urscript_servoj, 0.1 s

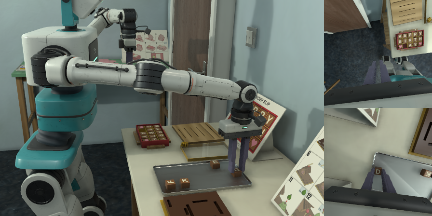R joints 91 21 -111 42 -74 77 -86, 631 -263 32, 0 0 -100, -97 -24 0, 26. L joints 146 70 -118 141 -59 93 76, 260 260 218, 0 0 -100, 16 -99 0, 14. Torso joints 379. Base. Camera 335 -1200 562, 5 94 -33, 100 -5 2
servoj([1.5883, 0.3751, -1.9355, 0.7285, -1.2877, 1.3445, -1.4931]) # right
rq_move(203) # right
servoj([2.5500, 1.2273, -2.0540, 2.4539, -1.0347, 1.6300, 1.3238]) # left
rq_move(228) # left
set_torso([0.379])
set_base([0.000, 0.000, 0.0000])

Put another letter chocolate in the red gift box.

servoj([1.6083, 0.3818, -1.9321, 0.7420, -1.2869, 1.3618, -1.4871]) # right
rq_move(208) # right
